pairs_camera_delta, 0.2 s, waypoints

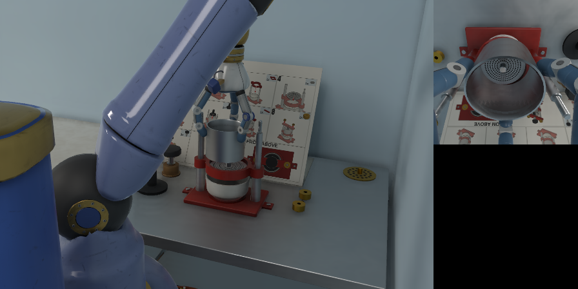R 19 -32 995, -4 93 36, -66 -29 69, 77, tips 0 -47 147, 39 23 146, -40 23 146. Base. Camera 510, 3 -93 -37

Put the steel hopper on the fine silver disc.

position x=+9 y=+0 z=+15 rotation rx=+0.3 ry=+0.6 rz=-0.3 grip=-15 thumb thumb_x=+0 thumb_y=+23 thumb_z=-5 index index_x=-28 index_y=-17 index_z=-9 middle middle_x=+28 middle_y=-17 middle_z=-9 | base forward=+0 left=+0 turn_left=+0.0
